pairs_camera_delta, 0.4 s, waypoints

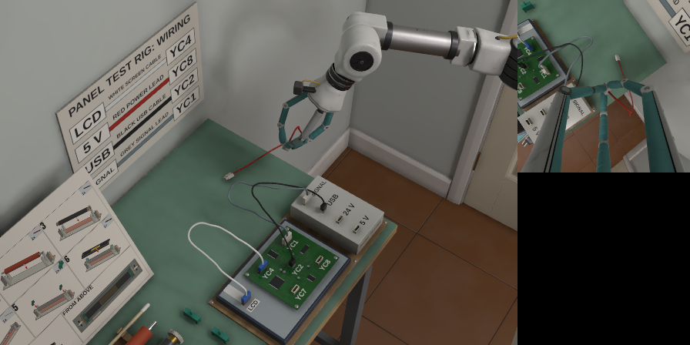R 67 -63 1712, -47 62 63, 14 -65 74, 7, tips 0 0 197, 13 8 199, -13 7 199. Base. Camera 1437, 0 -63 -78

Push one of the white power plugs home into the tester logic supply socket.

position x=+0 y=+0 z=+0 rotation rx=-0.3 ry=+0.3 rz=+0.5 grip=-1 thumb thumb_x=+0 thumb_y=+3 thumb_z=-1 index index_x=-24 index_y=-8 index_z=-9 middle middle_x=+25 middle_y=-6 middle_z=-10 | base forward=+0 left=+0 turn_left=+0.0
